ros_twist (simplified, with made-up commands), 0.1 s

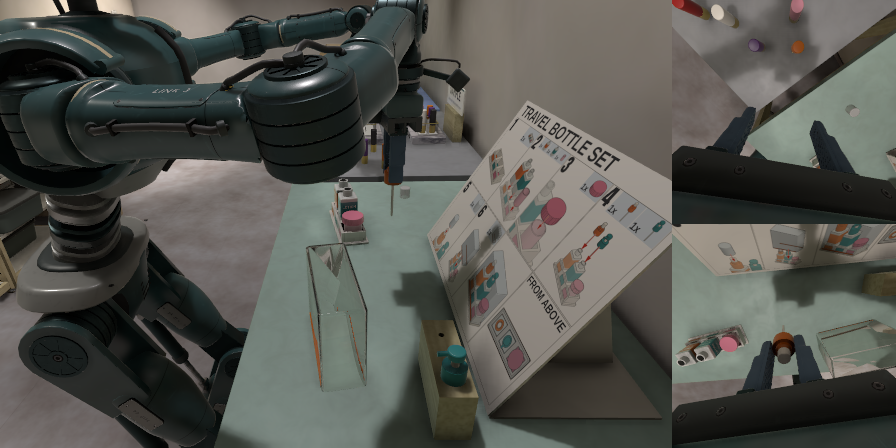R 458 -141 197, 0 0 -100, -4 -100 0, 26. L 511 351 178, 0 0 -100, 49 -87 0, 69. Base. Camera 283 -741 428, 13 88 -46, 99 -15 -2

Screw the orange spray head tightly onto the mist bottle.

right_twist: {linear: {x: -0.043, y: 0.239, z: 0.035}, angular: {x: 0.04, y: -0.04, z: 0.92}}
right_gripper: {position: 0.018}
left_twist: {linear: {x: 0.000, y: 0.000, z: 0.000}, angular: {x: 0.00, y: 0.00, z: 0.00}}
left_gripper: {position: 0.069}
cmd_vel: {linear: {x: 0.000, y: 0.000}, angular: {z: 0.00}}
